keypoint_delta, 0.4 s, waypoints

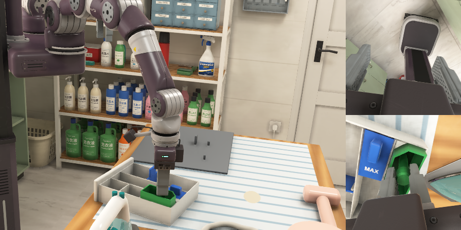R 5 515 954, 0 100 0, 4 0 -100, 21. L -280 279 1840, 0 100 0, 50 0 -87, 94. Base. Camera 601, 2 32 95, 100 -6 0

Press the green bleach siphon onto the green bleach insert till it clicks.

R500504500499500514500500486 L500500500500500500500500500 B500500500
